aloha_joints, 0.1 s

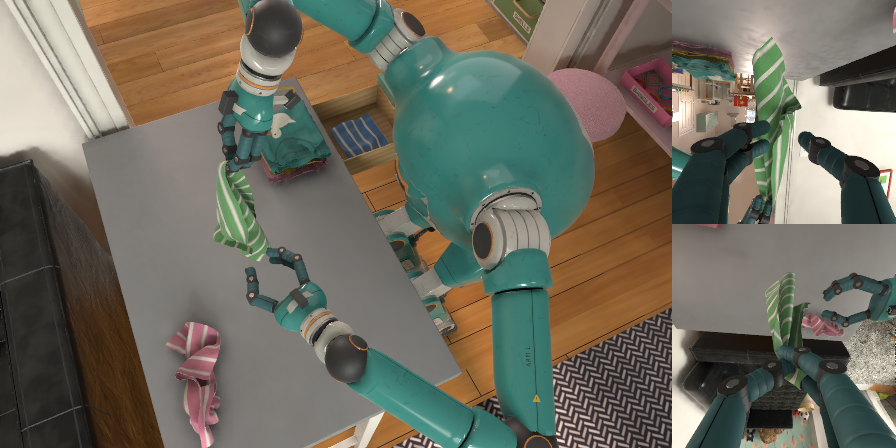R joints 159 51 -76 95 -76 95 157, 498 5 1062, 41 10 -90, -24 97 0, 0, tips 0 3 142, 12 1 147, -12 6 148. L joints 47 79 -8 125 124 -30 -133, 494 116 888, 33 -92 -20, 94 34 -2, 30, tips 0 24 145, 12 -23 146, -12 -23 147. Torso joints 274. Base. Camera 522 530 1740, -18 -46 -87, -94 34 2
[0.815, 1.376, -0.136, 2.189, 2.172, -0.526, -2.322, 0.24, 0.000, 0.024, 0.145, 0.012, -0.023, 0.146, -0.012, -0.023, 0.147, 2.774, 0.886, -1.321, 1.656, -1.319, 1.655, 2.739, 0.00, 0.000, 0.003, 0.142, 0.012, 0.001, 0.147, -0.012, 0.006, 0.148, 0.274, 0.000, 0.000, 0.000]

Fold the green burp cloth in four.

[0.846, 1.474, -0.227, 2.273, 2.065, -0.348, -2.172, 0.24, 0.000, 0.025, 0.145, 0.012, -0.023, 0.146, -0.012, -0.023, 0.147, 2.774, 0.886, -1.321, 1.655, -1.319, 1.656, 2.739, 0.00, 0.000, 0.020, 0.130, 0.012, -0.019, 0.136, -0.012, -0.017, 0.136, 0.274, 0.000, 0.000, 0.000]
